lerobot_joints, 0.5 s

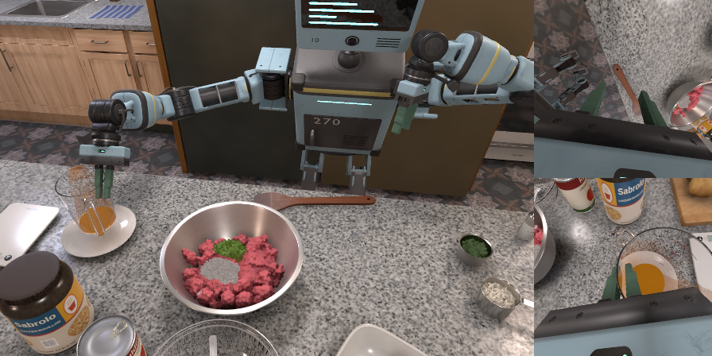R joints 106 63 -46 62 -104 75 -18, 653 -592 159, 66 5 -75, 16 -98 8, 10. L joints 149 45 -76 122 -64 97 -36, 376 148 253, 24 -14 -96, 83 -48 27, 58. Torso joints 388. Camera 1286 -38 798, -76 -15 -64, -18 98 -2
{"right_j1.pos": 106.0, "right_j2.pos": 62.6, "right_j3.pos": -46.1, "right_j4.pos": 62.3, "right_j5.pos": -103.9, "right_j6.pos": 75.1, "right_j7.pos": -17.8, "right_grip.pos": 9, "left_j1.pos": 149.2, "left_j2.pos": 44.5, "left_j3.pos": -75.6, "left_j4.pos": 122.0, "left_j5.pos": -63.9, "left_j6.pos": 97.1, "left_j7.pos": -36.3, "left_grip.pos": 53, "t1.pos": 388.1}

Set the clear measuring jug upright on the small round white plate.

{"right_j1.pos": 104.9, "right_j2.pos": 62.4, "right_j3.pos": -46.3, "right_j4.pos": 61.9, "right_j5.pos": -104.0, "right_j6.pos": 73.8, "right_j7.pos": -18.3, "right_grip.pos": 0, "left_j1.pos": 149.2, "left_j2.pos": 44.4, "left_j3.pos": -75.7, "left_j4.pos": 121.8, "left_j5.pos": -63.9, "left_j6.pos": 97.2, "left_j7.pos": -36.3, "left_grip.pos": 53, "t1.pos": 388.1}
